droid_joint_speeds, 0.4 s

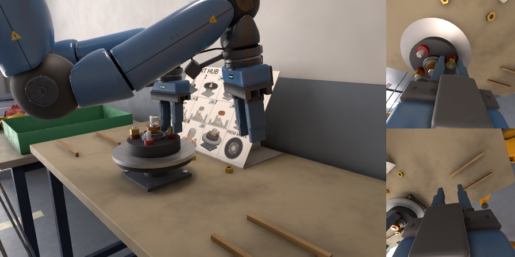R joints 25 8 110 0 -110 0, 463 -392 187, 14 -6 -99, -42 -91 0, 34. L joints -40 28 73 0 -101 50, 481 -116 139, 0 0 -100, 17 -99 0, 30. Torso joints 837. Base. Camera 37 -733 341, 62 74 -26, 76 -65 -2

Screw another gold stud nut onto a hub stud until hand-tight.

[0.00, 0.00, -0.01, 0.00, 0.00, 0.00, 0.64, 0.02, 0.01, -0.02, 0.02, 0.00, 2.00, 0.68, 0.000, 0.000, 0.000, 0.000]
